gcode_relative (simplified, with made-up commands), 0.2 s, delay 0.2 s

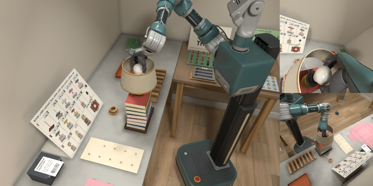R 493 -123 392, -1 0 -100, 32 -95 0, 47, tips 8 14 124, 25 78 126, 6 76 126, -10 41 57, -22 42 51. Base. Camera 690 729 1054, -16 -70 -69, -97 24 -1

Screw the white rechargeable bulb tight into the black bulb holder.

G91 G1 X0.0 Y0.0 Z0.0 A0.0 B0.0 C0.0 S55.7
M100 (thumb) 0.5 -4.7 -0.1
M100 (index) 0.2 2.9 0.0
M100 (middle) 0.1 4.1 0.1
M100 (ring) 0.0 -0.5 1.0
